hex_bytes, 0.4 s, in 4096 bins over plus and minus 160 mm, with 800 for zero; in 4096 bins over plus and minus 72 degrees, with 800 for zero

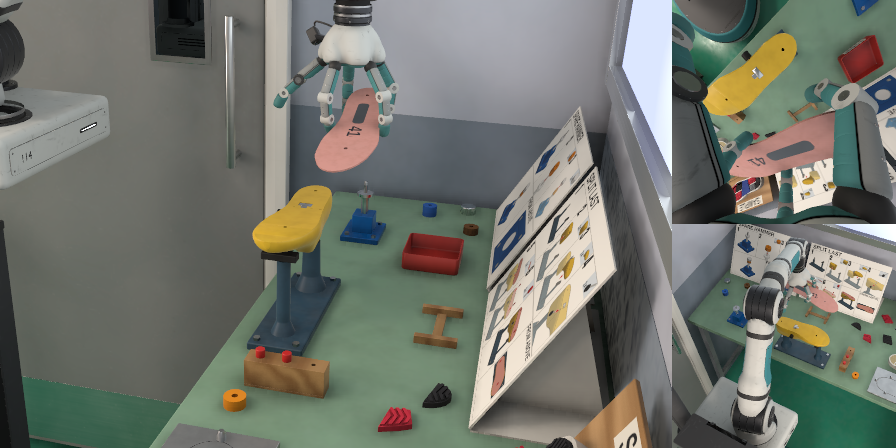R 33 333 1278, 1 100 -1, 96 -1 -27, 151, tips 0 -119 127, 50 -18 147, 33 45 147, -41 64 146, -48 -16 147. Base. Camera 1521, 1 37 93, 100 -3 0

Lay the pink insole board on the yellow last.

7B84B2A1E8067FA800247800800800800800800800800800800800800800800800800800800
